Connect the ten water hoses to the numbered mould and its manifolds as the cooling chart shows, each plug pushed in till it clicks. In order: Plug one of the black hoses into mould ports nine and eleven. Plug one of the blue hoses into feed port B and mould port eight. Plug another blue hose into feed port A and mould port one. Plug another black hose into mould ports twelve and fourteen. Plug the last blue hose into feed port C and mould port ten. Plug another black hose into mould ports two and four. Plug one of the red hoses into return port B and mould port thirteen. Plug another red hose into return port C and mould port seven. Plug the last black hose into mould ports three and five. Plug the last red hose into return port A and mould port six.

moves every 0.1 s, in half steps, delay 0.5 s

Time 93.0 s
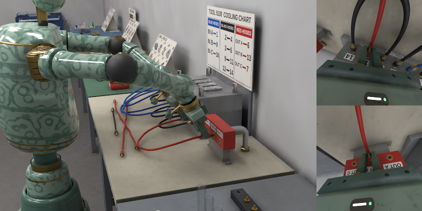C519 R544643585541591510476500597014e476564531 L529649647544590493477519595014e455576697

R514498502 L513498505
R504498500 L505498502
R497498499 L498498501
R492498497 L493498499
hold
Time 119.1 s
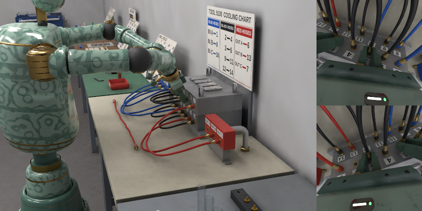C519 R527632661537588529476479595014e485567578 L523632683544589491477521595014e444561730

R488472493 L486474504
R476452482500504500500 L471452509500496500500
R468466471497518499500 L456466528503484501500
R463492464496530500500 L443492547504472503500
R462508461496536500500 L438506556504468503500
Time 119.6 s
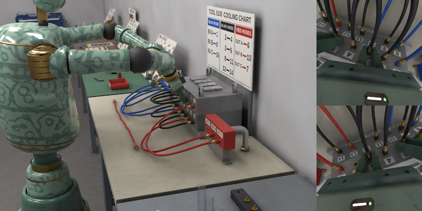C519 R527632661538588529476479595026e485567577 L522632683545589491477521595026e443561731

R462510461496538500500 L439510558504466503500
R462510458494538501500 L439510558505466502500
R461512459494536501500 L436512557506466504500
R461512459496536502500 L436514557504466505500
R462512461496538502500 L437518559504466505500
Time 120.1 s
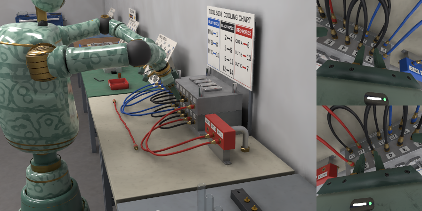C519 R518627653543588519494481598026e485560573 L510626692545589501461519590026e435555739

R461514459495538503500e500504509 L439520558504466505500
R459516460495538503500 L438520556504466505500
R460514462495538503500 L436522557504466505500
R460514462495538503500 L436522557502466504500
R459514460497536504500 L437524559502466504500
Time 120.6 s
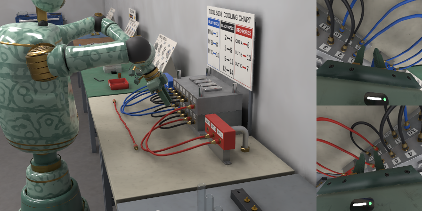C519 R508630642545589500529485595026e485557573 L493630708540590518434514574026e426553748

R459514460497536504500 L437524559503466505500
R461514459495538504500 L437522554503466505500
R462514461495538504500 L438522556503466505500
R460514462497536504500 L438524556503466505500
R459514460497536504500 L438524556503466505500
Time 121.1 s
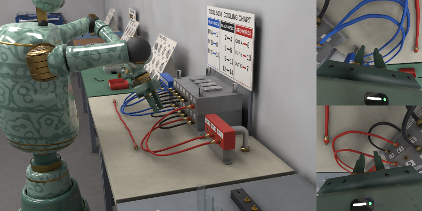C519 R497634631540590481560490579026e485559574 L476636724529590531414511549026e416556755

R461518459497536504500 L438522556503468505500
R460522462498536505497e501534479 L438520556503466505497
R460524462498536505500 L438522556501466506500
R462526461498536505500 L439522553501468506500e442530514
R467524467500530504500 L446518545502472504500e451526510
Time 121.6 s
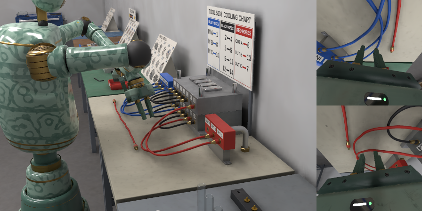C519 R487638620527590466584495553026e485562572 L459642739513591540402506519026e404559760

R473518475499524503500 L458514538502478504500
R484510485498514501500 L479508521501488502500
L492502506
hold
hold
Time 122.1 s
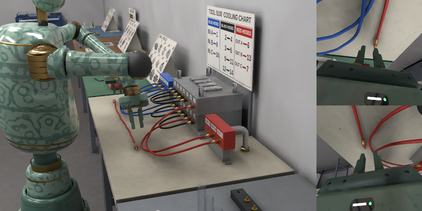C519 R476644609510591459597499523023e485571565 L442648754496591542401501489023e390565764

R500528496500496500500 L500518496500500500500
R501556493500494500500 L498536492
R501560493 L497542495
R498546496502498499500 L498538496
R495526498502498499500 L499522498
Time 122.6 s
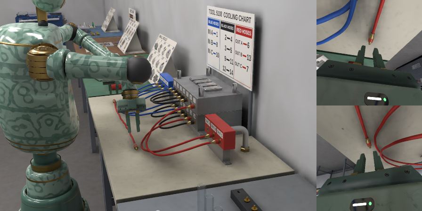C519 R474646608507590458599500517023e485573564 L439649756493591542401500484023e387566764

R490510498 L497508499
R493510499 L499508498
R497516499 L499514498
R500512500 L500510500
L500502500
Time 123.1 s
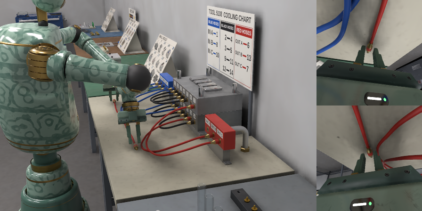C519 R474658606508590458598500520023e484580564 L439659755493591542401500483023e392569764

hold
R499498498500500500477 L498500501500500500477
hold
R500500500
hold
